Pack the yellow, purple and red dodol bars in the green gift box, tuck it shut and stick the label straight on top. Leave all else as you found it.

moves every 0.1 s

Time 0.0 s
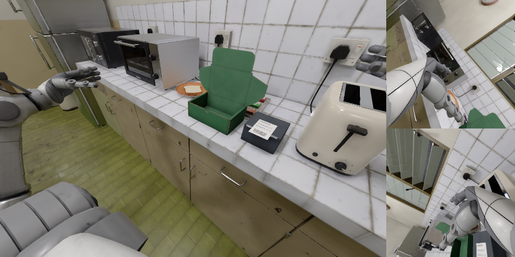C539 R584516322425488565565504576104t509490633i525612635m507613635r489613631e645571212 L413541374591495542542503409104t509510633i525388635m506387635r489387631e377617281 E533539

R500499498 L500499499
R500498498 L500498499
R500495499e500497501 L500495498e500496500
R500492499e500493501 L500491498e500492500
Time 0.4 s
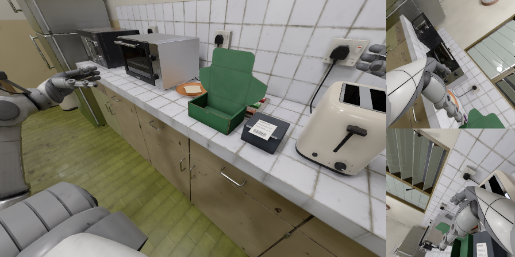C539 R584516323425488565565504576104t509490633i525612635m507613635r489613631e645571212 L413541374591495541542503409104t509510633i525388635m506387635r489387631e377618281 E533539

R500488498e500489500 L500487498e501488500
R500485498e500485500 L500484499e501485500
R500481498e500481500 L500480499e501481500
R500477499e500478500 L500477499e500478500
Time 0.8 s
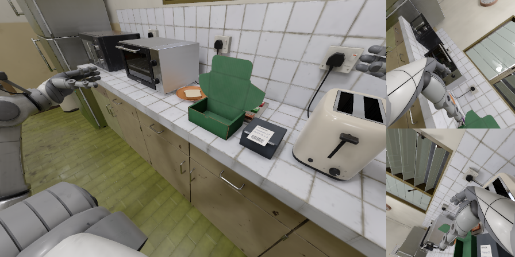C539 R584516322425488565565504576104t509490633i525612635m507613635r489613631e645572212 L413541374591495541542503409104t509510633i525388635m506387635r489387631e377618281 E533539

R500474499e500475501 L500474498e499475501
R500471498e500474502 L500471498e497474502
R500472498e500475502 L501472499e497474502
R500474498e500476501 L501474499e499476502
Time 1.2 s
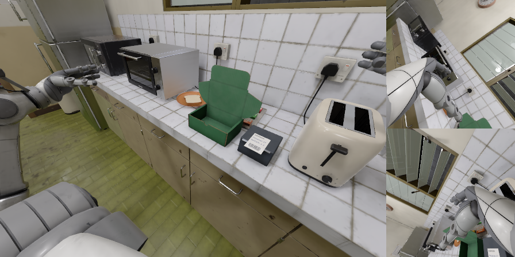C539 R584514322425488565565504576104t509490633i525612635m507613635r489613631e645571213 L413540374591495541542503409104t509510633i525388635m506387635r489387631e376617282 E533539

R501477499e500478500 L500477499e500478501
R501478499e500479500 L500477498e500478501
R500480499e500481500 L500479498e501480500
R500478498e500480500 L500478498e501479500
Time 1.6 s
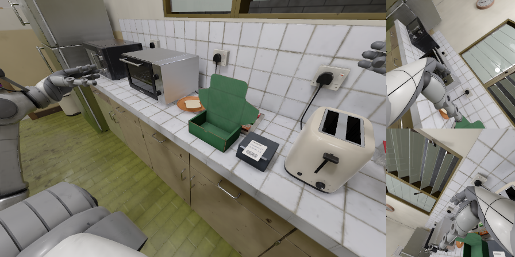C539 R584514323425488565565504576104t509490633i525612635m507613635r489613631e645571213 L413540374591495541542503409104t509510633i525388635m506387635r489387631e376617282 E533539

R500477498e500478500 L500477499e500478500
R500477498e500478500 L500477499e500478500
R500477498e500478501 L500476499e500477501
R500478498e500479500 L500477498e501478500
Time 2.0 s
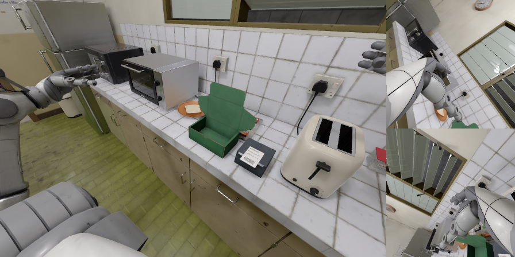C539 R584514322425488565565504576104t509490633i525612635m507613635r489613631e645571213 L413540374591495541542503409104t509510633i525388635m506387635r489387631e376617282 E533539

R500477499e500478500 L500476498e500477500
R500476499e500477501 L500476498e500477501
R500476498e500478501 L500476499e500478501
R500478498e500479500 L501478499e501479500
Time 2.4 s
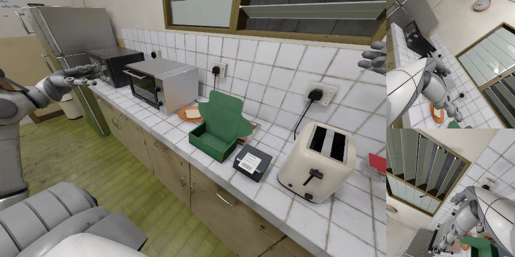C539 R584514322425488565565504576104t509490633i525612635m507613635r489613631e645569213 L413540374591495541542503409104t509510633i525388635m506387635r489387631e376616282 E533539

R500477498e500478500 L501477498e500478500
R500478498e500479500 L500477498e500478500
R501477498e500478500 L500476498e500478501
R500476498e500478500 L500476499e500477501
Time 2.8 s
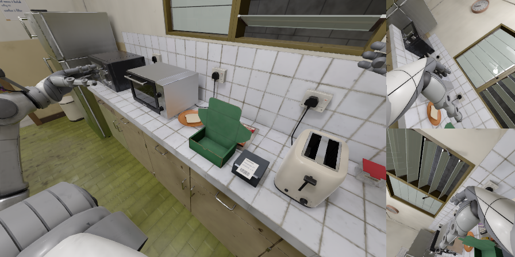C539 R584514322425488565565504576104t509490633i525612635m507613635r489613631e645571213 L413540374591495541542503409104t509510633i525388635m506387635r489387631e376617282 E533539

R500476498e500477501 L500476499e500477501
R500477499e500478501 L500477498e500478500
R500477499e500478500 L500477498e500478500
R500478498e500479500 L500477498e500478500
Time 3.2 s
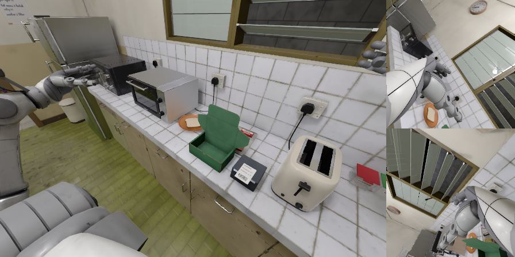C539 R584514323425488565565504576104t509490633i525612635m507613635r489613631e645571213 L413540374591495541542503409104t509510633i525388635m506387635r489387631e376617281 E533539

R500477498e500479500 L500477498e500478501
R501479498e500480500 L501478498e501479501
R501477498e500479500 L501477499e500478501
R500477498e500478500 L500477499e500478501
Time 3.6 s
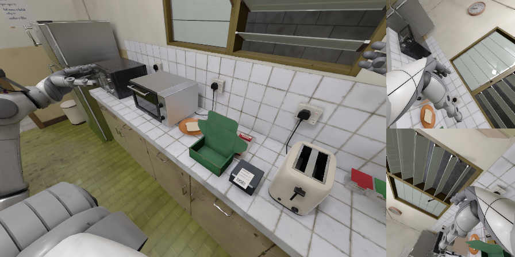C539 R584514322425488565565504576104t509490633i525612635m507613635r489613631e645571213 L413540374591495541542503409104t509510633i525388635m506387635r489387631e376617281 E533539

R500478498e500479500 L500478498e500479500
R500478498e500479500 L500478498e500479500
R500479498e500480500 L500479498e501479500
R500482498e499482499 L500481498e503481499
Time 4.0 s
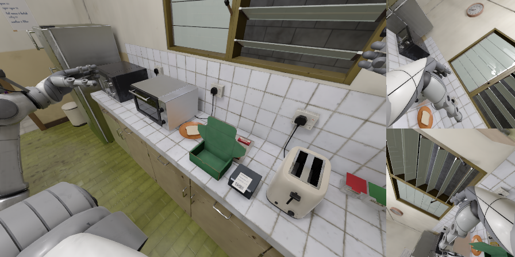C539 R584515322425488565565504576104t509490633i525612635m507613635r489613631e645571213 L413540374591495541542503409104t509510633i525388635m506387635r489387631e376617281 E533539

R500486498e499486498 L500485498e504485499
R500490498e500490499 L501489498e502489500
R500493498e500494500 L501493498e500494501
Le499498501
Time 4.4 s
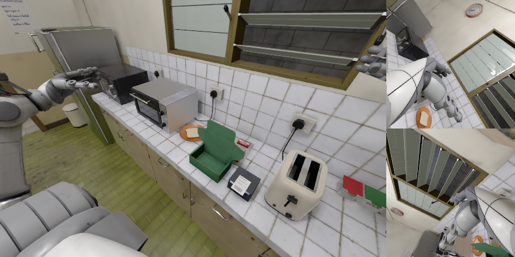C539 R584516322425488565565504576104t509490633i525612635m507613635r489613631e645571212 L413542374591495541542503409104t509510633i525388635m506387635r489387631e377618281 E533539

hold
hold
hold
B500501500
B502506500
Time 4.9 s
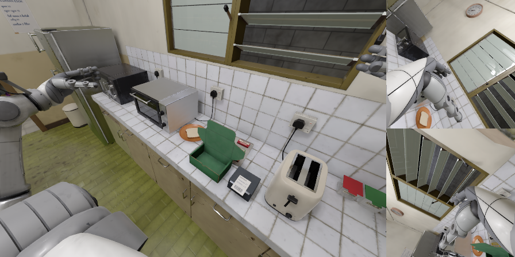C539 R584516322425488565565504576104t509490633i525612635m507613635r489613631e645571212 L413541374591495541542503409104t509510633i525388635m506387635r489387631e377617281 E533539

B504515499
L498500501 B506524499
B508532499
B511540499
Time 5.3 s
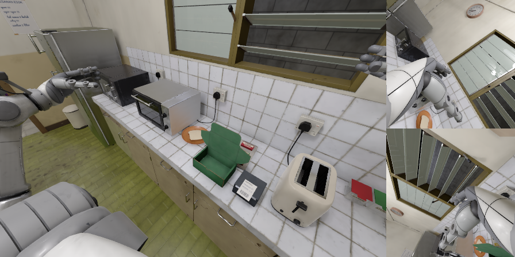C539 R584516323425488565565504576104t509490633i525612635m507613635r489613631e646571212 L413541374591495542542503409104t509510633i525388635m506387635r489387631e378617280 E533539

R496499501 B513548499
B514554498
B516559498
B517563498
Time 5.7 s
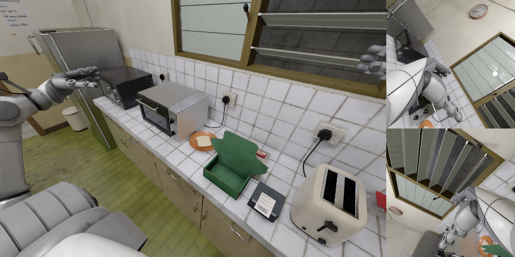C539 R584516322425488565565504576104t509490633i525612635m507613635r489613631e647571210 L413541374591495542542503409104t509510633i525388635m506387635r489387631e379617279 E533539

B518566498
B518568498
B518569498
B518569498
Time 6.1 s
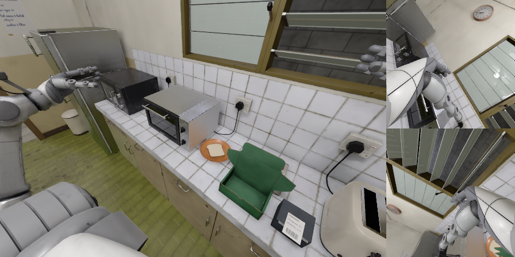C539 R584516322425488565565504576104t509490633i525612635m507613635r489613631e648571209 L413542374591495541542503409104t509510633i525388635m506387635r489387631e380617278 E533539

B518567497
B517564498
B516559498
B514554498
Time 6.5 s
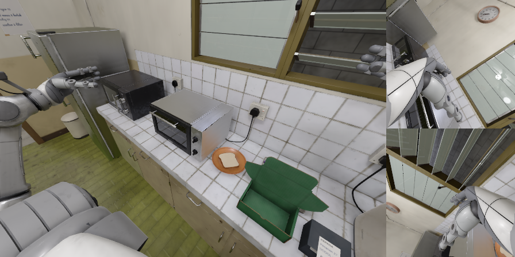C539 R584516322425488565565504576104t509490633i525612635m507613635r489613631e648571209 L413542374591495541542503409104t509510633i525388635m506387635r489387631e380617278 E533539

B513548498
B511541499
B509534499
B506525499
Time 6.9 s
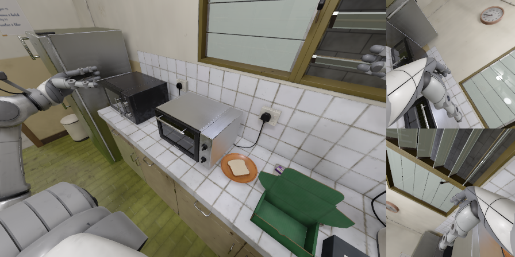C539 R585516322425488565565504576104t509490633i525612635m507613635r489613631e647571210 L413542374591495541542503409104t509510633i525388635m506387635r489387631e379617279 E533539

B504516500
B502507500
hold
hold
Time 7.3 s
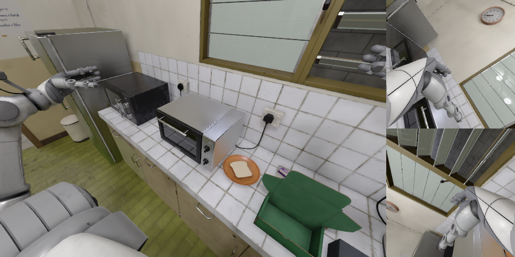C539 R585516322425488565565504576104t509490633i525612635m507613635r489613631e646571211 L413541374591495541542503409104t509510633i525388635m506387635r489387631e377617281 E533539

hold
hold
hold
hold
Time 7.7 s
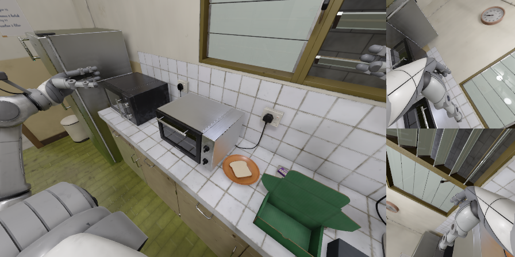C539 R584516322425488565565504576104t509490633i525612635m507613635r489613631e645571212 L413542374591495541542503409104t509510633i525388635m506387635r489387631e377617281 E533539

hold
hold
hold
hold
E494502
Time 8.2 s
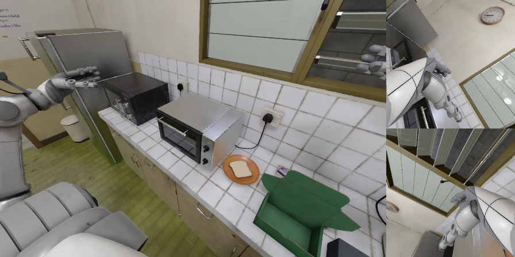C539 R584516322425488565565504576104t509490633i525612635m507613635r489613631e645571212 L413541374591495541542503409104t509510633i525388635m506387635r489387631e377617281 E533539

E473507
E441515
E406524
E377531
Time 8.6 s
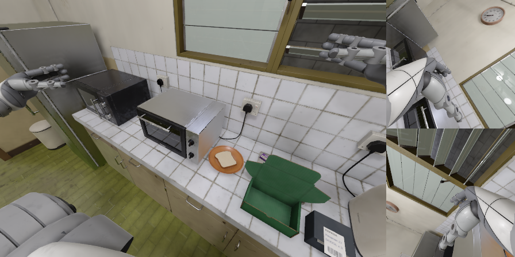C541 R571515333417488555555504584104t509490633i525612635m507613635r489613631e646570232 L394541362585495553553503415104t509510633i525388635m506387635r489387631e371617265 E526540

E361535
E359536
E372532
E399526
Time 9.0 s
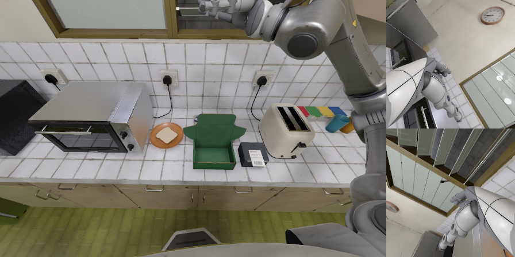C550 R496512359401488496495504600104t509490633i525612635m507613635r489613631e616567321 L336538278537495593593503463104t509510633i525388635m506387635r489387631e375613186 E490550

E436516
hold
hold
hold
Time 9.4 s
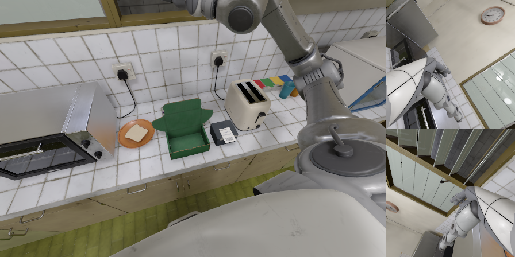C553 R468511356404488474473504596104t509490633i525612635m507613635r489613631e593566346 L330537242516495599599503484104t509510633i525388635m506387635r489387631e387612161 E477553

hold
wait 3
Ri499500500m500495500r500499500
Ri496500500m499469495r499481501
Ri494500500m499443473r499449488
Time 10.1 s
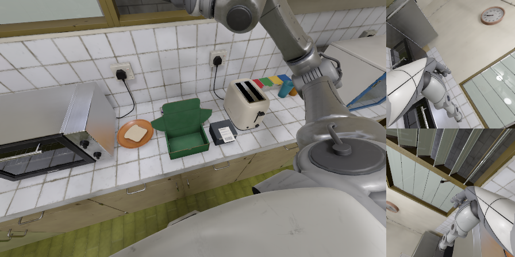C553 R468511356404488474473504596095t509490633i522612635m506590633r488599632e593566346 L330537242516495599599503485104t509510633i525388635m506387635r489387631e388612161 E477553

Ri493500499m500446455r500435456
Rm500471454r501455447
Rm501491477r502484460
Ri499504499
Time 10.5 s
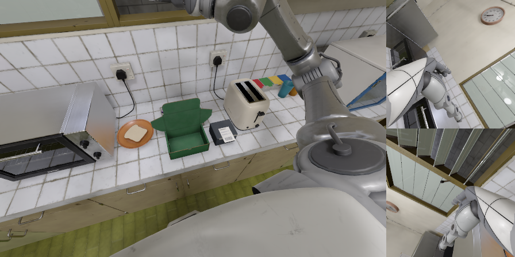C553 R468511356404488474473504596071t509490633i517608636m506547585r489542577e593566346 L330537242516495599599503485104t509510633i525388635m506387635r489387631e388612161 E477553

Rm500499496r501500493
Rr500501495
Li499500500m500505500r500501500
Li496500500m499530495r499519501
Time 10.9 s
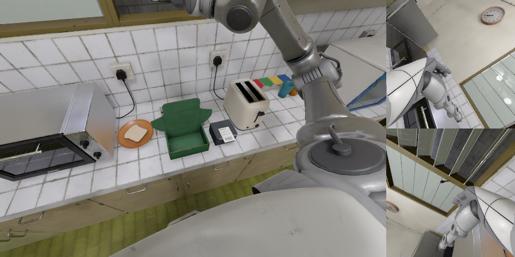C553 R468511356404488474473504596073t509490633i516612634m506547581r489543572e593566346 L330537242516495599599503485104t509510633i525387635m506389635r489387631e388612161 E477553

Li494500500m499557473r499551488
Li493500500m500554455r500565456
Lm501530454r501545447
Lr502516460
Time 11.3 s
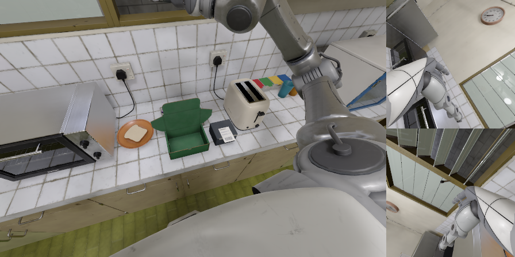C553 R468511356404488474473504596073t509490633i516612634m506547581r489543571e593566346 L330537242516495599599503485074t509510633i517388634m506452586r488457584e388612161 E477553

hold
Lm500500497r501500493
Lr500499495
R502503498498499500500t501504501i500494501 L505500503500503499500t501496501i500507502m500500499
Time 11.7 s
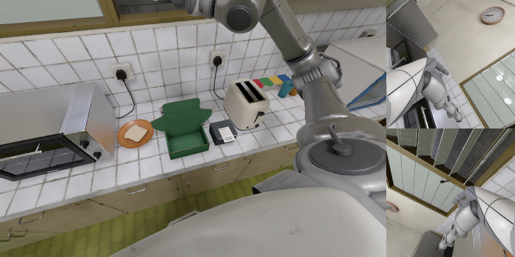C553 R468511356404488474473505596073t509490633i516612634m506547581r489543571e593566346 L330537242516495599599503484073t509510633i517388634m507453580r490457572e388612161 E477553

R505515497492496501500t501508501i500490501 L516503517499510495500t501492501i500511502
R508526496486493502500t502510501i500489501 L526506529498518492500t502490501i500513501
R511530497482491503500t502510500i500490500 L531507534497521490500t502490500i500511500
R513528498481491504500t502509500i500490500 L532508532497522489500t502491499i500509499
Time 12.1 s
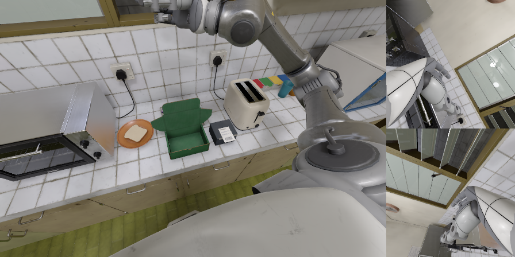C553 R470521355408479468463523590053t511503634i516597635m506547581r489543571e597573342 L341539253538494592592490461052t511497634i517404636m507453580r489457571e384611163 E477553

R514525498481492505500t502509500i500489500 L533508528497522488500t502491500i500509500
R516522499480493507500t502510500i500495500 L533509525498522486500t502491500i500510500
R517520501479494508500t502509500i500495500 L532509523497521485500t502490500i500510500
R519519504478495509500t500499500 L531509522497521484500t502490500i500511500
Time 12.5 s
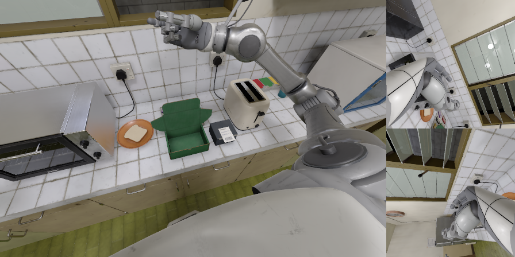C553 R477530355414461468452543576037t513514634i516588635m506547581r489543571e601585335 L355543263562487577572472437034t513485634i517417636m507453580r489457571e380611168 E477553

R521518507477496511500t500507499i501487499m501500498r500500499 L531508520496521483500t502490500i500511500
R523516510476497513500t500499500i500499500m501500500r500500501 L531508518496521481500t501492500i499511500
R524516512475499513500t500502500i499501500r500500501 L529507517496520480500t501493500i499505500
R525516514475500514500t500501500i499504500 L528507516495519478500t501492500i500504499
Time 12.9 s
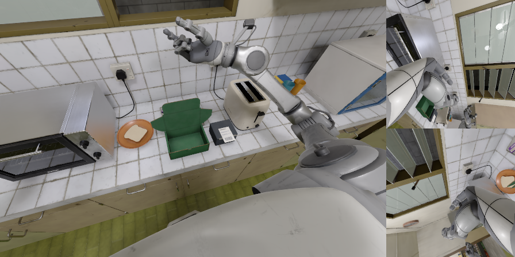C553 R487536360423438484441558557035t513515634i516585635m507547580r489543572e603600324 L367546270576471558540452422019t514475634i516427636m507453580r489457571e377612173 E477553

R526517516474501515500t500501500 L525506515494518477500t500498500i501507499
R525518517473502516500t500501500 L524507515493517476500t500501500i500501500
R524519517473504516500 L521507515493515475500t500499500
R522519516474504516500 L520508516492513475500i499500500
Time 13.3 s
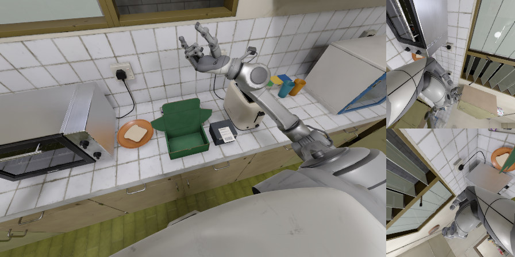C553 R497543369439422514430561536034t513516634i516585635m507547580r489543572e604611312 L376548276574449544502437423016t515473634i516430635m507453580r489457571e377615179 E477553

R520519514474504516500 L518508516490511475500t501488498i502511497m500500498r500500498
R517518512474504516500 L518509517489509474500t500499500i500499500m500501500r500500501
R513517509475504515500 L517510518488507474500t500500501m500500501r500500501
R508515506475503515500 L517511520486506474500
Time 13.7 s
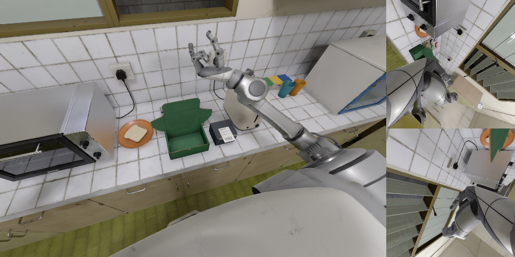C553 R504551376459421546418554519034t513516634i516585635m507547580r489543572e609612305 L383552284556431545467431436012t515470634i517430635m507453580r489457572e379618182 E477553

R505512504476503516500 L517512520485504475500
R503511504476502516500 L517514521485502476500
R501510505476502515500 L517515520484501477500
R499510507476502514500 L518515520483500477500
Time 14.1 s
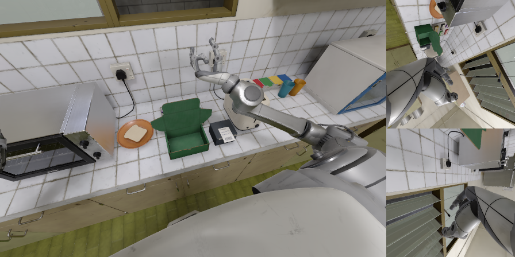C553 R505556379477435572408538505034t513516634i516585635m507547580r489543572e616601309 L388557294533427560441435452012t515470635i517429635m507453581r489457572e382620181 E477553

R498512509475502514500 L519515519482499477500
R497515512474502513500 L519515519482498478500
R497518515474502512500 L518515518482498478500e489486492
R498522519473503511500 L518517519482497478500e485483494
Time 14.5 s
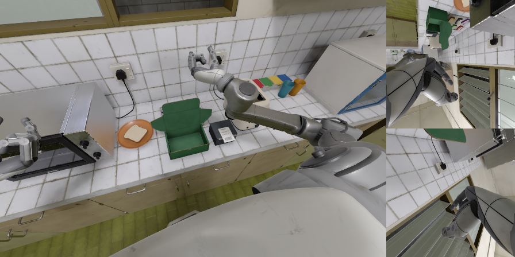C553 R505563385488458590403523498034t513516634i516585635m507547580r489543572e613598315 L394563302511436576424445465012t515470635i517429635m507453581r489457572e380617178 E477553

R500527522472503510500 L518518519482497477500e482481498
R501530524471504508500 L518519519482497477500e477478502
R503533525471505507500 L519520519482498477500e473474508
R504535525471506506500 L519522520482498476500e469472515
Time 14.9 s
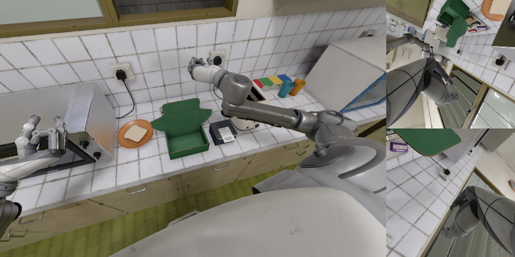C553 R506579397498501600400507498034t513516634i516585635m507547580r489543572e611595320 L402574312487460591409469474012t515470635i517429635m507453581r489457572e372610179 E477553

R506537524470506505500 L521525522481499476500e467470524
R508536522471506504500 L523528523480500477500
R510534520472507504500 L527529524480501478500
R511532517473507504500 L530532524479502478500
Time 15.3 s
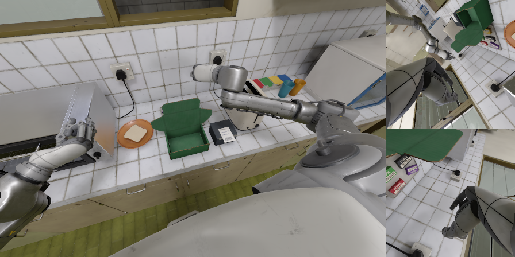C553 R509594405505536593400502505034t513516634i516585635m507547580r489543572e610588326 L410585321479488597403491478012t515470635i517429635m507453581r489457572e360599191 E477553

R512528514473507504500 L534534524479502479500
R513525511474507504500 L537535523478503481500
R512521508476507504500 L541535522478504483500
R511518507477506504500 L543535520478505486500
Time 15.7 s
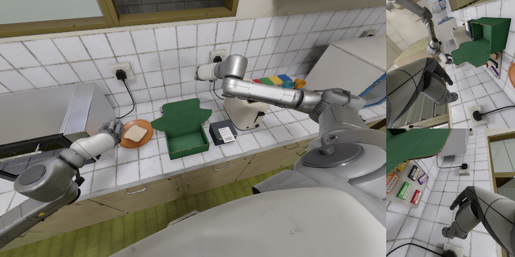C553 R514607410511567573401500515034t513516634i516585635m507547580r489543572e610581329 L425601331484523596403513480012t515470635i517429635m507453581r489457572e354594212 E477553

R510514504478506504500 L545534518478505488500
R510510503479506504500 L545533515478505490500
R509506501480506504500 L544532512479504493500
R507503500483505504500 L541531509480504495500
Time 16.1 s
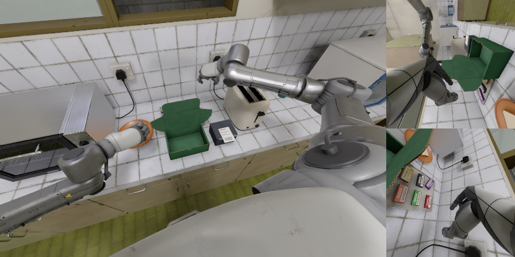C553 R518613410511588546403500524034t513516634i516585635m507547580r489543572e609574332 L446619338495555583404522480012t515470635i517429635m507453581r489457572e356592235 E477553

R503500499490503503500 L539530506480504497500
L535529504481503499500
R500499498 L531527502483502502500
L527526501484501503500
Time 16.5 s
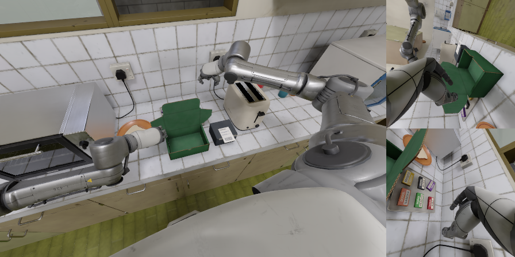C553 R519614410510591541403499526034t513516634i516585635m507547580r489543572e609572333 L460632339497574567404516478012t515470635i517429635m507453581r489457572e361589256 E477553

L522525501485500504500
L518524501486499506500
L514523501487498507500
L511519500490498507500
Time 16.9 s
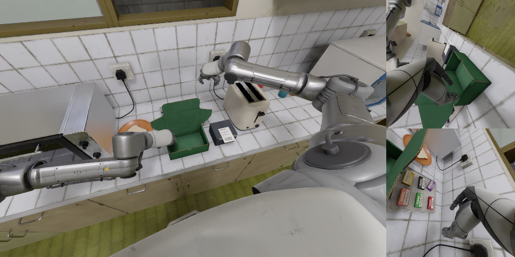C553 R518614410510591541403499526034t513516634i516585635m507547580r489543572e609572333 L467643339489585551403503474012t515470635i517429635m507453581r489457572e369586271 E477553

L505510499494499505500
hold
hold
hold
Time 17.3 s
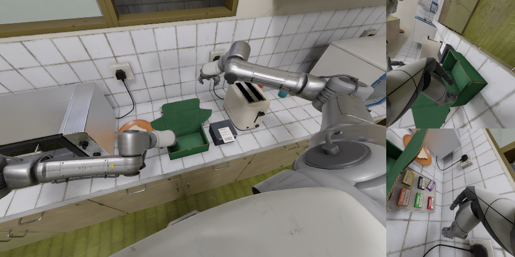C553 R518614410510591541403499526034t513516634i516585635m507547580r489543572e609572333 L468645339486587548403499474012t515470635i517429635m507453581r489457572e372584275 E477553

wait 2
R500499498
hold
L499498498
R499498498
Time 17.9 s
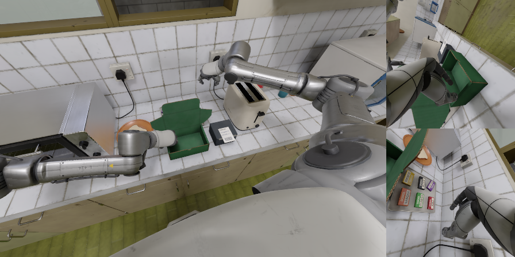C553 R518614410510591541403499526034t513516634i516585635m507547580r489543572e609572333 L468645339487587548403499474012t515470635i517429635m507453581r489457572e372584275 E477553

hold
hold
L499502500
L499506502
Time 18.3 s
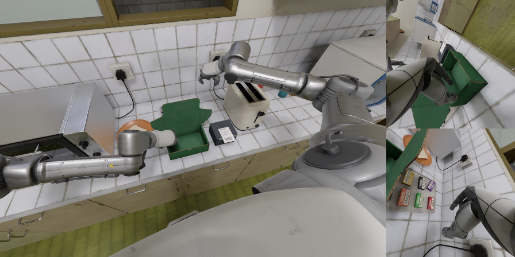C553 R518613410510591541403499526034t513516634i516585635m507547580r489543572e609572333 L468646339486587548403499474012t515470635i517429635m507453581r489457572e372584275 E477553

L498513505
L497519509
L496523510
L496522510
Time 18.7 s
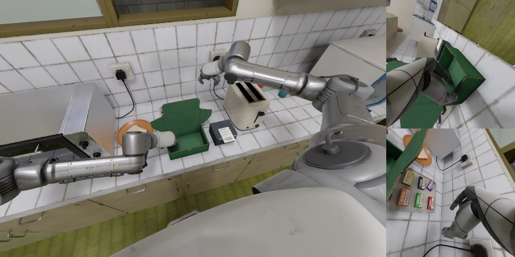C553 R518613410510591541403499526034t513516634i516585635m507547580r489543572e609572333 L467654343486587548403499474012t515470635i517429635m507453581r489457572e373588275 E477553

L497517508
L498511505
L499505502
hold
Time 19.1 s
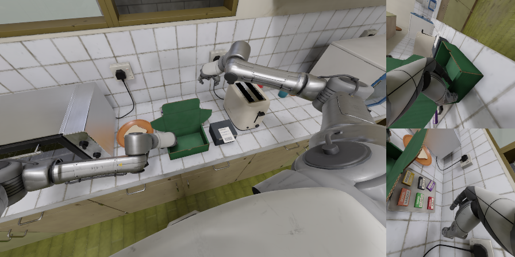C553 R518613410510591541403499526034t513516634i516585635m507547580r489543572e609572333 L466658346487587548403499474012t515470635i517429635m507453581r489457572e375591274 E477553

hold
Lt501497499
Lt501494499i500503500
Lt501494500i500504500
Li500504500
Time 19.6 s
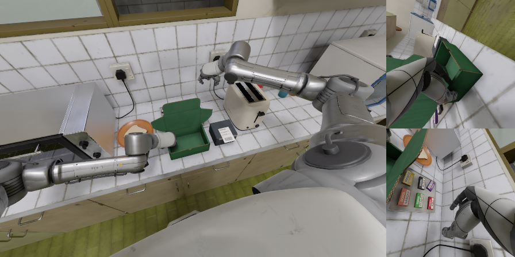C553 R518613410510591541403499526034t513516634i516585635m507547580r489543572e609572333 L466658346487587548403499474006t516465634i517432635m507453581r489457572e375591274 E477553

Lt500496500i500505500
Lt500501500i501505500
Li501505500
Li501505500
